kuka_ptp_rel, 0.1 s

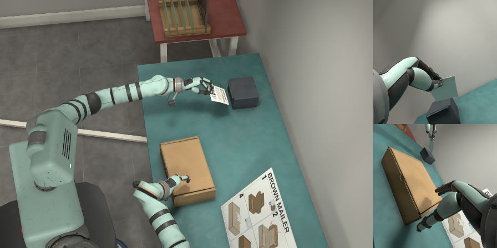R joints 68 37 -72 126 51 -101 108, 434 8 118, 21 6 -98, 90 38 22, 81, tips 13 -10 103, 18 89 104, 3 90 106. L joints 37 47 -14 72 123 -13 -52, 697 340 185, 73 -39 -56, -60 0 -80, 0, tips 12 -32 104, 17 -40 105, 3 -45 104. Torso joints 243. Base. Camera 176 -687 1563, 22 54 -81, 94 -35 3

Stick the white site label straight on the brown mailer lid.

R: PTP_REL {A1 1.26, A2 2.26, A3 -0.48, A4 -1.26, A5 -1.01, A6 7.64, A7 -7.98}
R: GRIP(80.4)
L: PTP_REL {A1 -0.79, A2 4.32, A3 -6.46, A4 6.03, A5 -1.17, A6 8.71, A7 2.59}
